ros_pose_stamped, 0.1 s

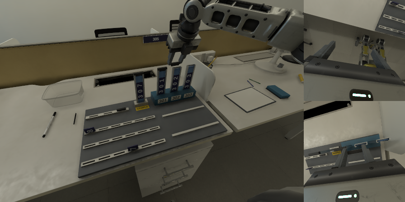R 574 -280 236, 40 0 -92, 1 -100 0, 44. L 279 320 303, 0 0 -100, 0 -100 0, 110. Base. Head -18 42. Camera 119 -26 462, 71 -23 -67, -31 -95 0
right_pose: {position: {x: 0.5744, y: -0.2799, z: 0.2362}, orientation: {x: -0.979, y: -0.003, z: -0.206, w: 0.001}}
right_gripper: {position: 0.0437}
left_pose: {position: {x: 0.2792, y: 0.3202, z: 0.3034}, orientation: {x: -1.000, y: 0.000, z: -0.001, w: 0.000}}
left_gripper: {position: 0.1100}
base: {forward: 0.0000, left: 0.0000, turn_left: 0.000}
head: {pan: -0.313, tilt: 0.734}

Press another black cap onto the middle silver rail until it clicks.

right_pose: {position: {x: 0.5876, y: -0.2990, z: 0.2248}, orientation: {x: -0.979, y: -0.002, z: -0.206, w: -0.001}}
right_gripper: {position: 0.0337}
left_pose: {position: {x: 0.2793, y: 0.3204, z: 0.3033}, orientation: {x: -1.000, y: 0.000, z: 0.000, w: 0.000}}
base: {forward: 0.0000, left: 0.0001, turn_left: 0.000}
